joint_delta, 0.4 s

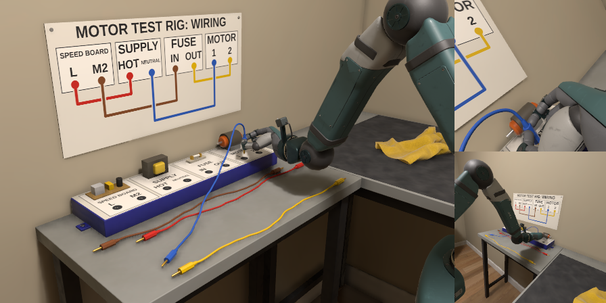R joints 25 29 124 -54 78, 636 -234 85, 95 20 -26, 22 -97 6, 1, tips 17 35 106, 19 57 108, 6 45 63. Torso joints 478. Base. Camera 143 715 459, 46 -82 -35, -87 -49 0

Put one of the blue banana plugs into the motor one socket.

R501492500527506499t501505498i501495497m500499500 B500500500
